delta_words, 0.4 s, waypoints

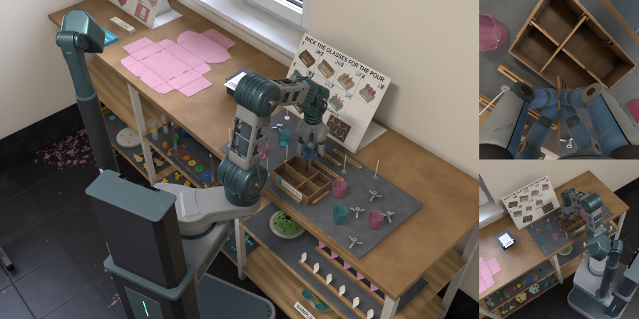R 193 1281 1313, 1 100 0, -59 0 81, 3, tips 0 -12 155, 11 0 156, 0 11 156, -12 0 156. Base. Camera 1385, -3 70 71, 100 4 0

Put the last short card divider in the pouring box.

R left 60 near 38 cw 33 close 3t500516490i474500482m500474482r526500483 B500500499
